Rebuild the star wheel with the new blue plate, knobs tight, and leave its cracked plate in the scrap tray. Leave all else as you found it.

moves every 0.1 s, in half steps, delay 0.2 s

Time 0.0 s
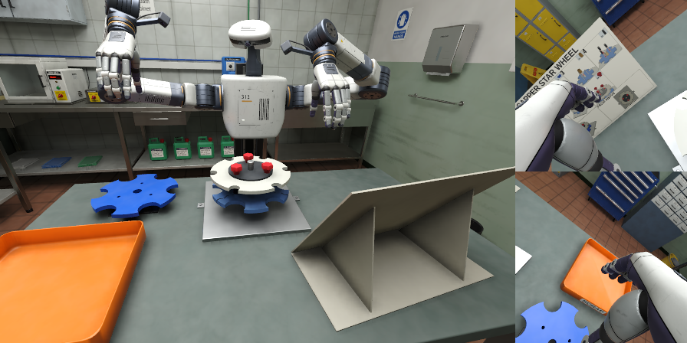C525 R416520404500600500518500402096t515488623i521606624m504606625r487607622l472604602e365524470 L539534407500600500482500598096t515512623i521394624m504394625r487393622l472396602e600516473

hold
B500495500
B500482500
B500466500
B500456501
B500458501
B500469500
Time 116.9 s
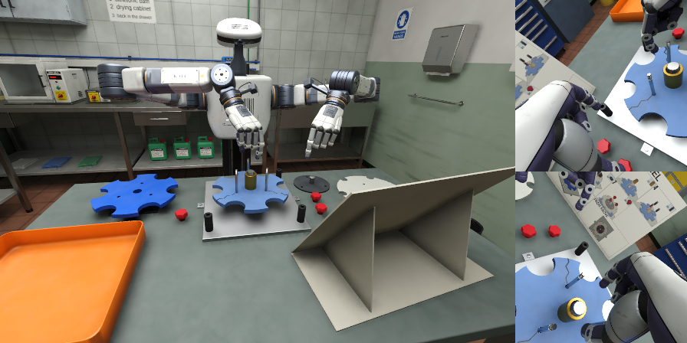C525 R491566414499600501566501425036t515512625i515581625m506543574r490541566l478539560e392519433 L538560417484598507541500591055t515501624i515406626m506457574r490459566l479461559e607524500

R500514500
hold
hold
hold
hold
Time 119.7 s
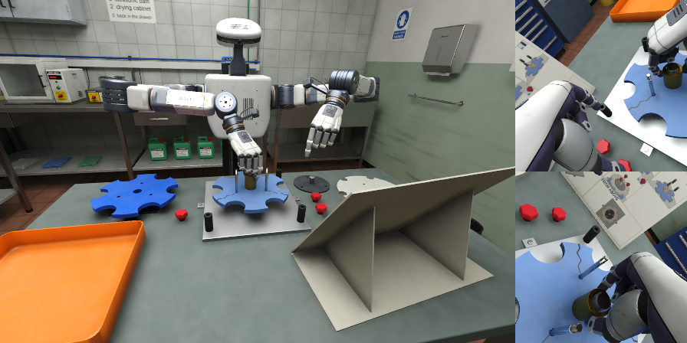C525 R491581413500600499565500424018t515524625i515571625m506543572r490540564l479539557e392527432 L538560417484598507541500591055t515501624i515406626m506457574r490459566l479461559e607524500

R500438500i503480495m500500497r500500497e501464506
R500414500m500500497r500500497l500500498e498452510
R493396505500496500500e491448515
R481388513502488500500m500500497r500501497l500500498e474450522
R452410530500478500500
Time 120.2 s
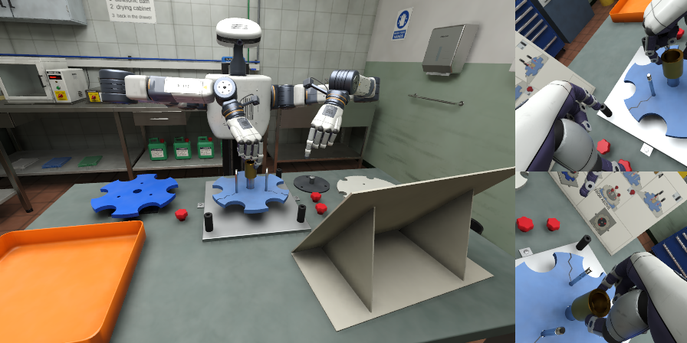C525 R491566414500600500566500425018t515525624i515571625m506543567r490540560l479540554e391519433 L538560417484598507541500591055t515501624i515406626m506457574r490459566l479461559e607524500

R418450550500466498500m500500497l500501498
R390490565500458500500m500501498r499501498
R384512568500456500500
R395538564502456500500
R413568555502456500500
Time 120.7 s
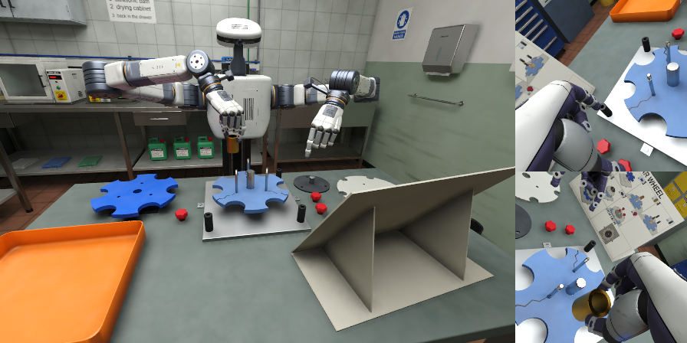C525 R471555426500600499584499446018t515525624i515571625m506544564r490542556l478541551e368520445 L538560417484598507541500591055t515501624i515406626m506457574r490459566l479461559e607524500

R437594541502458500500e432556559 L487502492498498498500
R461606525500462500500 L461506479499496496500
R479602512500470500500 L434514463498496491500
R489594504500478500500 L417524454496494489500
R496580501502488500500 L417540456494494489500
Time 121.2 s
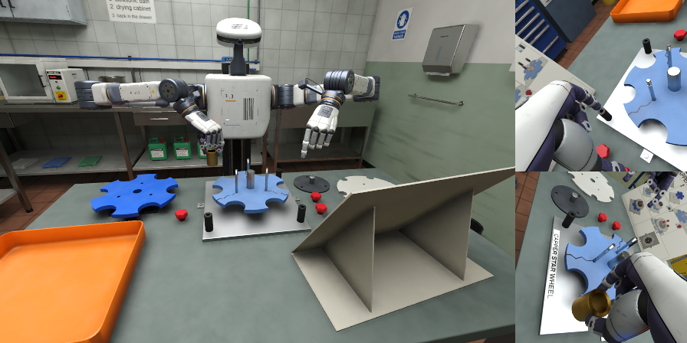C525 R456576435501600499597499478018t515525624i515571625m506544563r490542556l478541551e352534458 L531561413486599506540500592055t515501624i515406626m506457574r490459566l479461559e603523493

R500564500 L431556465494492489500e453492434
R502546500 L454568475496494491500
R502532500t503520494m500501499r500501499l500501499 L474568487496494491500
R500520502 L489566496
L496554499498498498500
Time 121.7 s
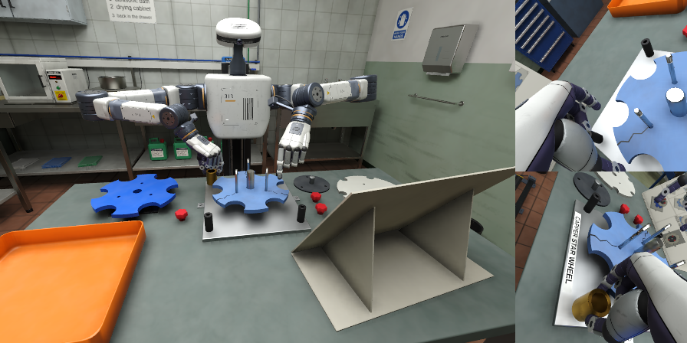C525 R456592435500600501599500483018t515525624i515571625m506545563r490542556l478541551e352540458 L516575405496600502535500594055t515501624i515406626m506457574r490459566l479461559e593522478

R500500502 L500538500
L500518500
hold
hold
Rt501515496i502484496
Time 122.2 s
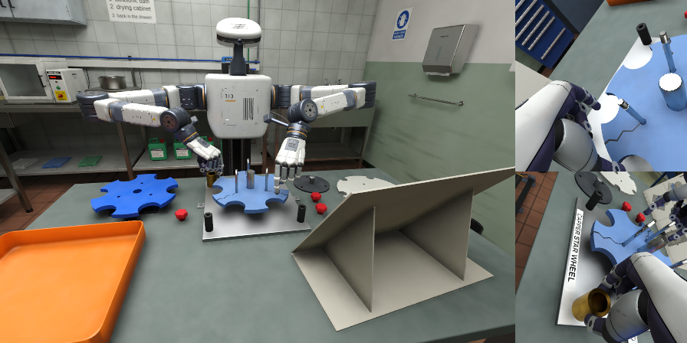C525 R456593436501600500599500483019t516525624i515571625m506545563r490543555l478542550e352540458 L516583405497600501534500594055t515501624i515406626m506457574r490459566l479461559e593526476

Rt500505499i500495499
R502498498t500499500i500501500
R502494498t500497500i500503500
R500480500t500496500i500505500
R500462500500502500500t500483500i500516500m500499505r500499504l500498504
R500448498500520500500t500477500i500520500m500498507l500499503
R503446496500544500500t499482500m500498507r500498506l501498505e502472500
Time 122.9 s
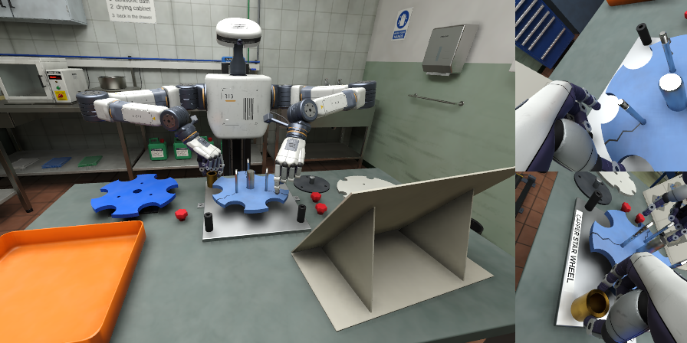C525 R456590435501600500599500483026t516520624i515576625m506545563r490543556l478542551e352539458 L516583405497600501534500594055t515501624i515406626m506457574r490459566l479461559e593526476

R508454489502568500500t499492500m500500506l501499503
R515468484502584500500m500500504r500500502
R520480477502596498500m500500503r500500502l500500502
R525490472502604498500r500500502
R528494469502608498500r500499503l500500502
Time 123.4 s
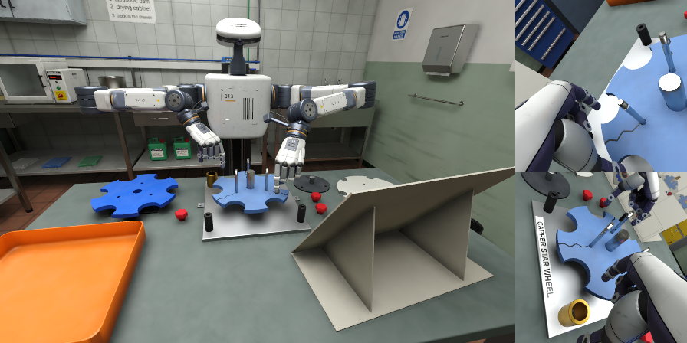C525 R458580433500600501578500438055t515499625i515594625m506543573r490541562l478539556e357534453 L516583405497600501534500594055t515501624i515406626m506457574r490459566l479461559e593526476

R529498467500610498500r500500502
R529500467500612498500r500500502l501500502e633484421
R530504469500610500500e634452435
R525514476500584500500e608432463
R513528486500546502500e562454483 Le500494502
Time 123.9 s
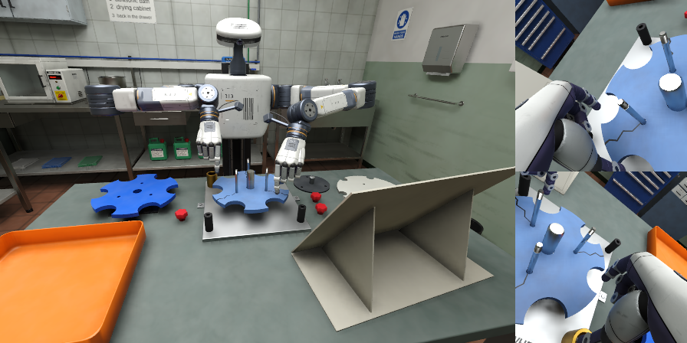C525 R465578425504600500495500400055t515499625i515594625m506543574r490540566l479539559e385528434 L516583405497600501534500594055t515501624i515406626m506457574r490459566l479461559e593526476

R503530494e521488494
R496520499
R498506500
hold
hold
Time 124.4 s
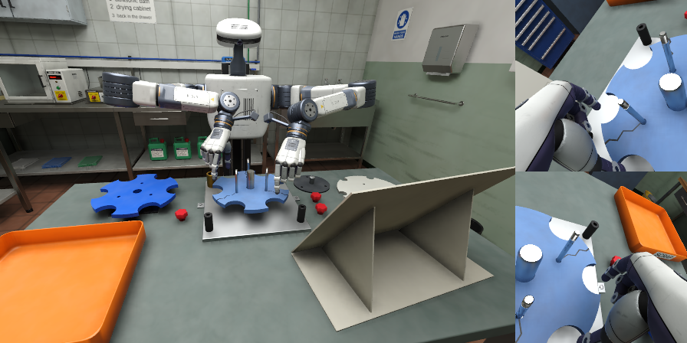C525 R467583422503600499466500406055t515499625i515594625m506543574r490540566l479539560e393523432 L515583405497600501534500594055t515501624i515406626m506457574r490459566l479461559e592525476

hold
R500522500 L500522500
R500542498 L502542500
R500552498 L502552502
R502540498 L502540500
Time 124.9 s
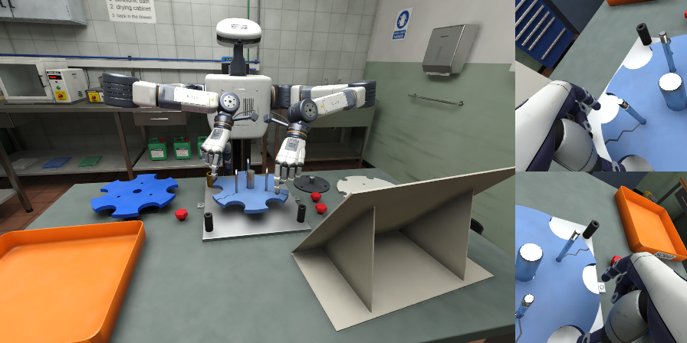C525 R467586422503600499466500406055t515499625i515594625m506543574r490540566l479539560e394526431 L516586405497600501534500594055t515501624i515406626m506457574r490459566l479461559e593528476

R500524502 L500524500
L500508500
hold
hold
hold
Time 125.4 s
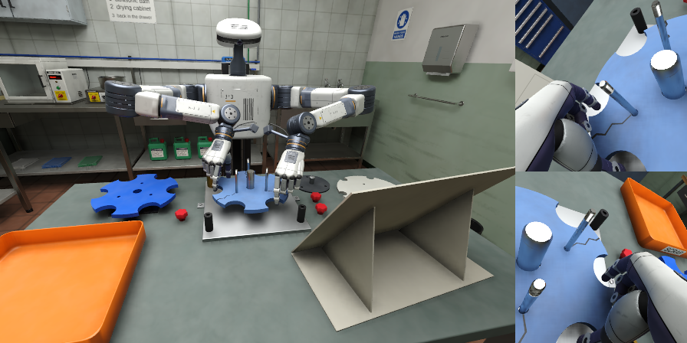C525 R467593422503600499466500406055t515499625i515594625m506543574r490540566l479539560e394529431 L516593405497600501534500594055t515501624i515406626m506457574r490459566l479461559e593530476

Rt500504500i500495500 Lt500495500i500504500
hold
Ri500495500 Lt500495500i500504500
Rt500503500i500495500 Lt500496500i500504500
Rt500503500i500495500 Lt500496500i500504500
Rt500503500i500495500 Lt500496500i500504500
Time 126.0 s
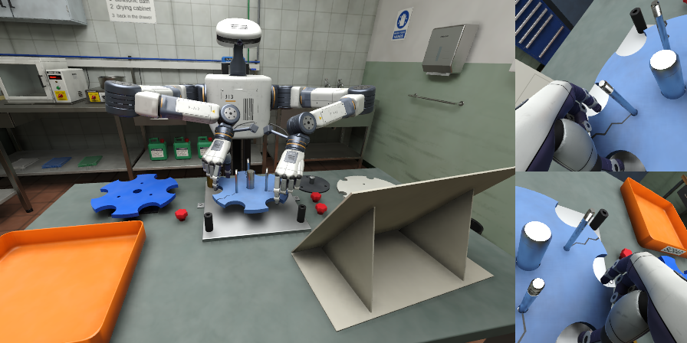C525 R467593422503600499466500406047t515504625i515587625m506543574r490540566l479539560e394529431 L516593405497600501534500594046t515495624i515411626m506457574r490459566l479461559e593530476

Rt500503500i500495500 Lt500496500i500504500
Rt500503500i500501500 Lt500496500i500504500
Rt500503500i500502500 Lt500496500i500499500
Rt500503500 Lt500498500i500502500
Rt500502500i500495500 Lt500492500i500510500m500500498r500500498l500500498
Rt501508500i501488500m500500498r500500498l500500498 Lt501486499i501517499m500500497r500500497l501500497
Rt501515499i501483498m500500497r500500497 Lt501483498i501518498m500500497
Rt501517499i501483498m500500497r500500497l501500497 Lt501482498m500500497r500500497l501499497
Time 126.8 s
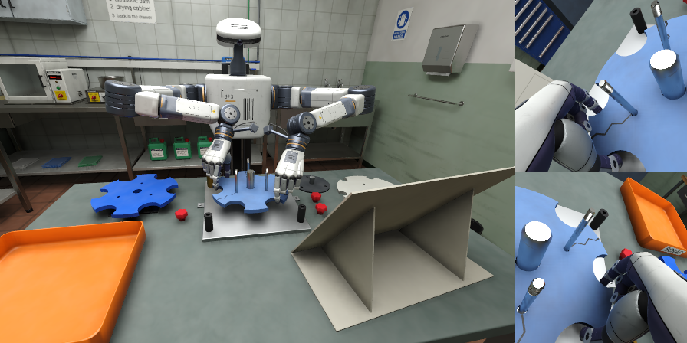C525 R467593422503600499466500406040t515508625i515584625m506543574r490540566l479539560e394529431 L516593405496600501534500594038t515490625i515416626m506457573r490459565l479461558e593530476

R500494500t501518498i501482498m500500497r500500497 L500494500i501517498m500500497r500500497
R500484500t501518498m500500497r500500497l501501498 L500484500m500500497l500500498
R500470500m500500497r500500497l500500498 L500470500m500500497r500500497l500500498
R500456502m500500497r500500497l500500498e497472506 L500456500e501474504
R500444502e497462508 L500442502m500500497r500499497l500499498e501468506
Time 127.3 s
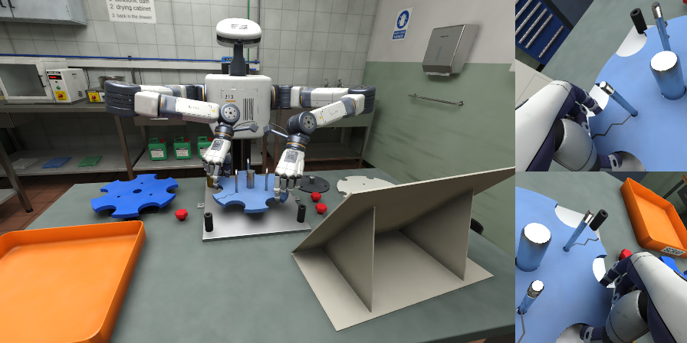C525 R467591422503600499466500406038t515510625i515582626m506543569r490540561l479540556e394528431 L516591405496600501534500594037t515489624i515417626m506457568r491460560l479461554e593529476

R500434500m500500497r500501497l500501498e496442511 L500432500e499464508
R500430500e499436516 L500430500
R500430500e493442517 L502432500m500499498r499499499l500499499
R500436502m500501498r500501499l500501498 L500436502
R500446500e495464513 L500446500
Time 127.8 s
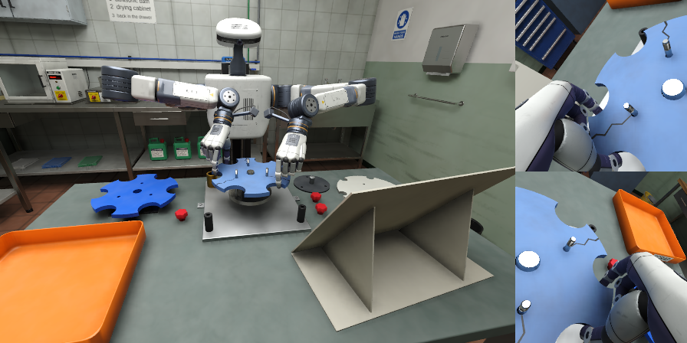C525 R467576422503600499466500406038t515510624i515582626m506543565r490541558l479541553e393515434 L516576405496600501534500594037t515489624i515417626m506457564r491459557l479460552e592521478

R500458500e497462514 L500456500t500482498m500499499r500499499l500499499
R500468500m500501499r499501499e501464514 L500468500
R500478502e500474512 L500478500
Re499486506
hold
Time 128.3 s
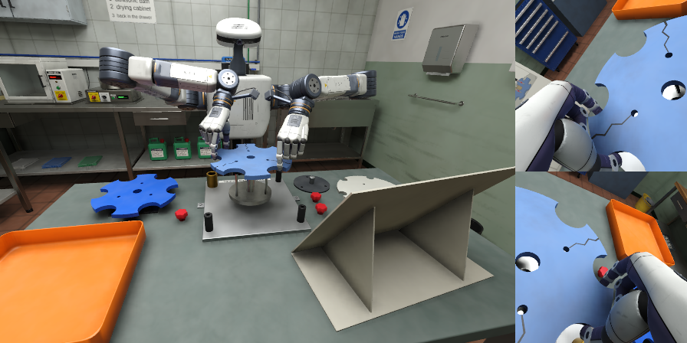C525 R467565422503600499466500406039t515510624i515582626m506545562r490542556l478541551e392506437 L516565405497600501534500594038t515489625i515417626m506455562r490457556l478458551e592517478

hold
R500500500
hold
B500496500
B500488500
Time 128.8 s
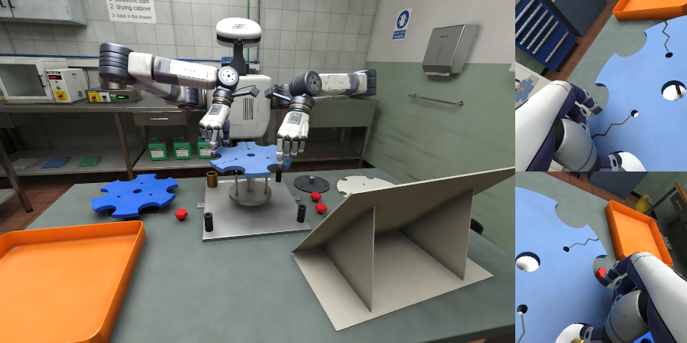C525 R467564422503600499466500406039t515510624i515582626m506545562r490542556l478541551e392506437 L516564405497600501534500594038t515489625i515417626m506455562r490457556l478458551e592517478

B500478500
B500468500
B500460500
B500453500
B500447500
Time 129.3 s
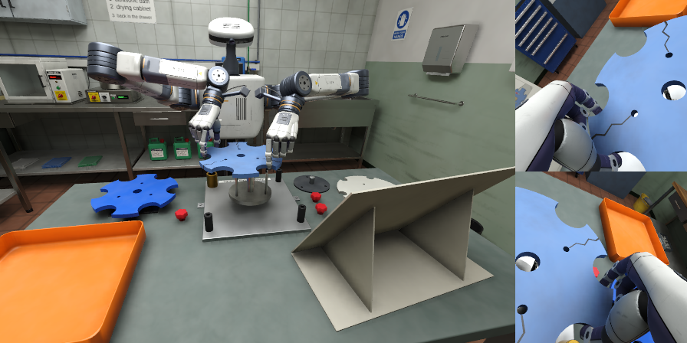C525 R455564420503600499466500406039t515510624i515582626m506545562r490542556l478541551e380506435 L504564402496600501534500594038t515489625i515417626m506455562r490457556l478458551e579517476

B500441500
B500436500
B500432500
B500430500
B500428500
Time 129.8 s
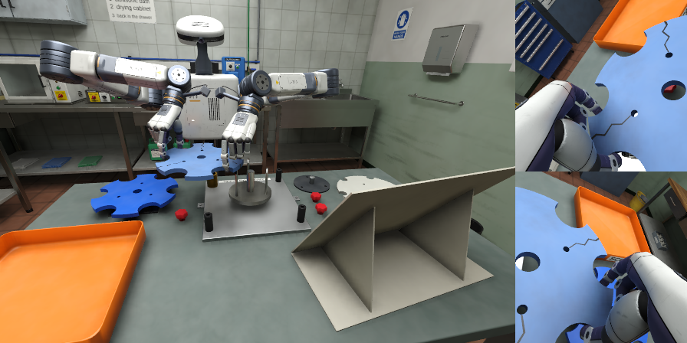C525 R423564414503600499466500406039t515510624i515582626m506545562r490542556l478541551e348506429 L472564397496600501534500594038t515489625i515417626m506455562r490457556l478458551e548517470

B500429500
B500430500
B500432500
B500436500
B500442500
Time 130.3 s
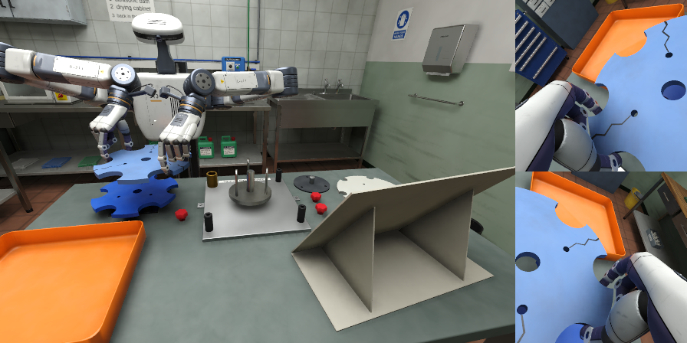C525 R386564407503600499466500406039t515510624i515582626m506545562r490542556l478541551e311506423 L435564390497600501534500594038t515489625i515417626m506455562r490457556l478458551e511517464

B500446500
B500453500
B500461500
B500469499
B500477500
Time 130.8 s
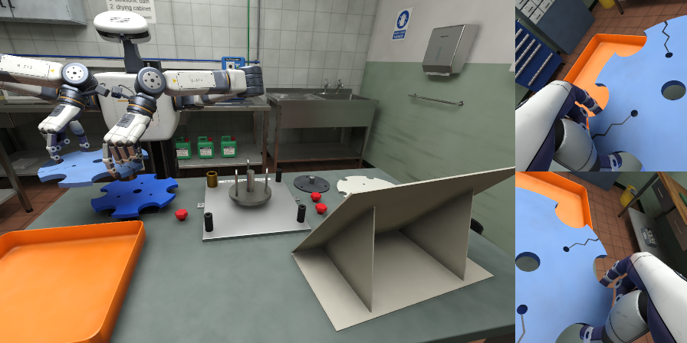C525 R359565402503600499466500406039t515510624i515582626m506545562r490542556l478541551e285506418 L408564385497600501534500594038t515489625i515417626m506455562r490457556l478458551e484517459

B500487500
Rt499517498r500501499
hold
hold
hold
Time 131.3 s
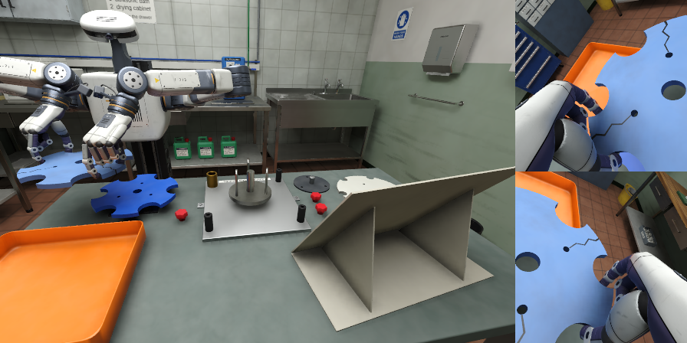C525 R353564401503600499466500406039t515510624i515582626m506545562r490543556l478542551e278506417 L402564384497600501534500594038t515489625i515417626m506455562r490457556l478458551e478517457

hold
hold
hold
hold
R502502490500498500500 L503502494500498500500
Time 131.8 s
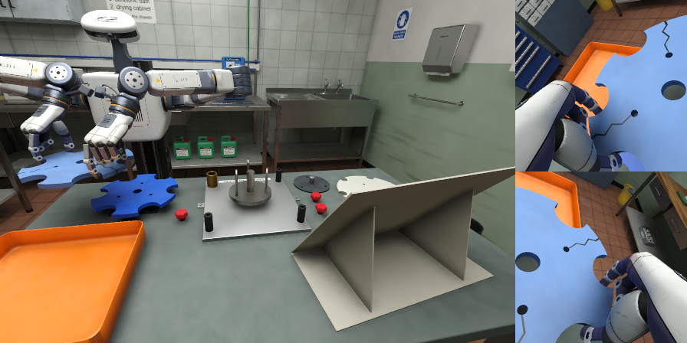C525 R353564401503600499466500406039t515510624i515582626m506545562r490543556l478542551e278506417 L402564384497600501534500594038t515489625i515417626m506455562r490457556l478458551e478517458

R502504478500496500500 L505504485500496500500
R503508464500494500500 L509508475500494500500
R506512454500492500500 L512510470500492500500
R508514443500488500500 L515514462500488500500
R510516435500486500500 L516516456498486500500
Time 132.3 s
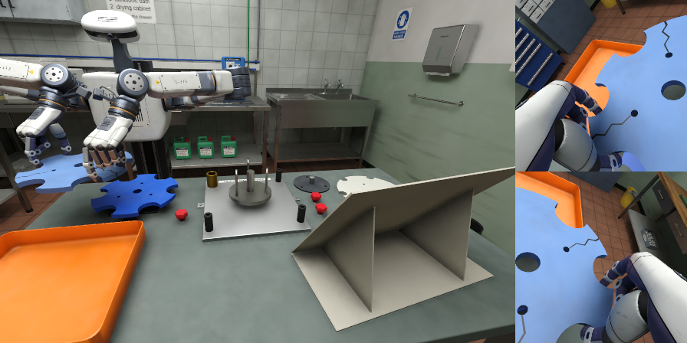C525 R354566395503600499470500405039t514510624i515582626m506545562r490543556l478542551e278508416 L404566380496600501530500595038t515489625i515417626m506455562r490457556l478458551e477518456

R510520423500484500500e497520493 L518520448498484500500
R512522415498484500500e501520492 L520522445500484500500
R515524407498482500500e506522491 L521524439500482500500
R515524407498482498500e510526490 L521524439498482500500
R515524407500482498500e514526488 L521524439498482500500
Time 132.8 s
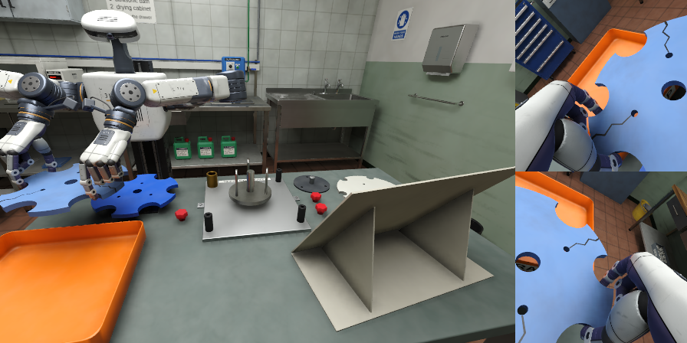C525 R357572375503600500483500401039t515510624i515582626m506545562r490543556l478542551e278514414 L408571366496600501517500599038t515489625i515417626m506455562r490457556l478458551e472521450

R515522405498482500500e521528486 L521522439498482500500
R517522406498482500500e527528485 L521522441500482500500
R517524408498482500500e531526485 L519522440498482500500
R519522408500482500500t501518498e539528485 L519524440498482500500
R519522410498482500500e541530485 L517522442498482500500
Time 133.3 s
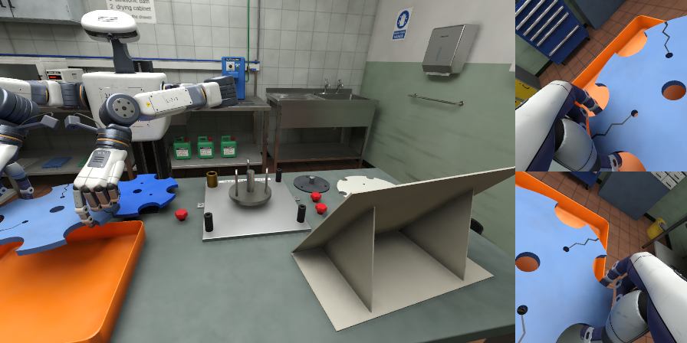C525 R361578351503600501499501400039t515510624i515582626m506545562r490543556l478542551e284521410 L413578351496600500501500600038t515489625i515417626m506455562r490457556l478458551e464524443

R518520414498484498500e543530488 L516520444500484500500
R514518421498486498500e545532488 L513518450500486500500
R514516433498488500500e547530490 L512516457498486500500
R512514443498488500500e546522492 L511512463498488498500
R511510453498490500500 L509510471498490498500
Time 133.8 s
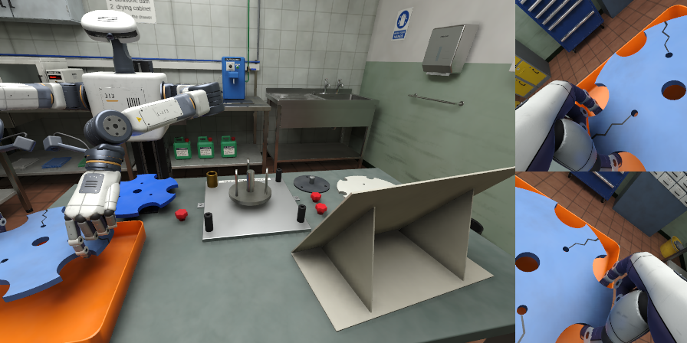C525 R366584331503600501512501401039t515510624i515582626m506545562r490543556l478542551e296528407 L417583337496600500488500599038t515489625i515417626m506455562r490457556l478458551e454529436

R507506461498492500500 L506506477498492500500
R504502476 L504504487
hold
hold
hold
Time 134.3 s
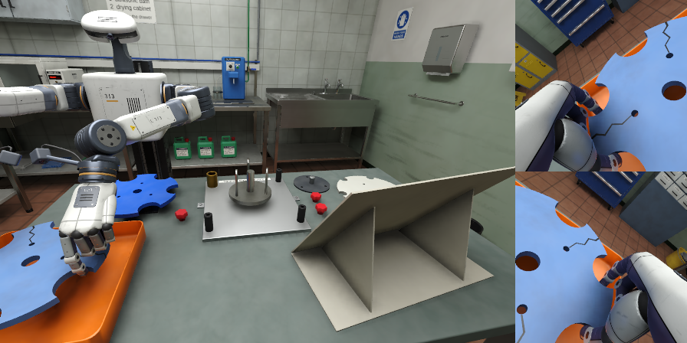C525 R367586323503600501518500402039t515510624i516582626m506545562r490543556l478542551e303532406 L418586332496600499482500598038t515489625i515417626m506455562r490457556l478458551e449531433

R499504504 L501504504
R501514504 L501514504
R501526506 L501528506
R501534506 L501534506
R499542504 L501540504e500512498
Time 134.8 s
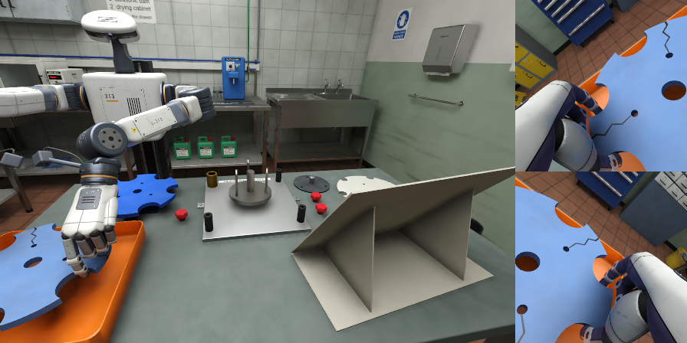C525 R368589323503600500518500402039t515510624i515582626m506545562r490543556l478542551e303533406 L419589333496600499482500598038t515489625i515417626m506455562r490457556l478458551e450533433

R500546502 L502544502
R500542500 L500542500
R500536502 L500538502
R500526502 L502528502
R500520502 L502520502
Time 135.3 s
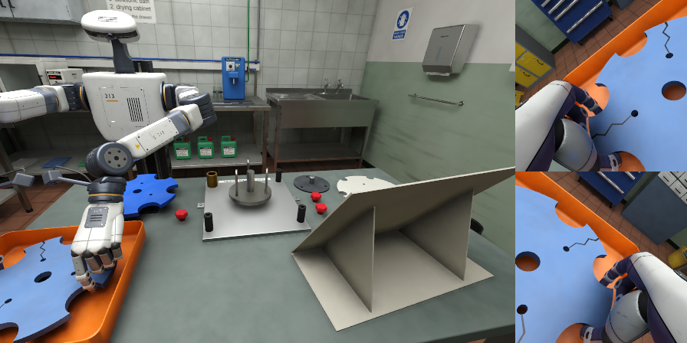C525 R368600324503600500518500402039t515510624i515582626m506545562r490543556l478542551e303539406 L419600333496600499482500598038t515489625i515417626m506455562r490457556l478458551e449537433

R500514500 L500514500
R500510500 L500510500
L500504500
hold
hold
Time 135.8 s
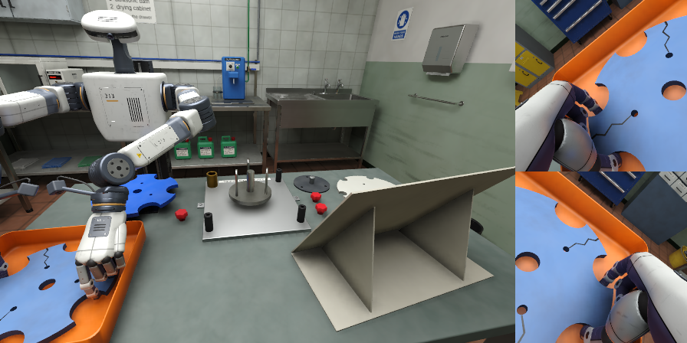C525 R368603324503600500518500402039t515510624i515582626m506545562r490543556l478542551e303541406 L419603333496600499482501598038t515489625i515417626m506455562r490457556l478458551e449539433

Rt500513499i501486498 Lt499487499i501513499
Rt500504500i500495500 Lt500496500i501505500
Rt500499500i500501500 L500500500t500501500i500499500
R500496500t500497500i500504500 L500496500t500503500i500497500
R500478500t500496500i500505500 L500484500t500505500i500495500
R500456500t500491500i500511500m500499505r500498504l500499504 L500466500t500510500i500490500m500501505r500500503l500502503
R500430500t500493500i500508500m500498507r500499504l500499503e496458501 L500448500t500508500i500493500m500502507r500501504l500501503
R501414506500502498500t500497500m500499508r500498507l501498505e492450501 L500434502t500504500m500501508r500502507l501502506
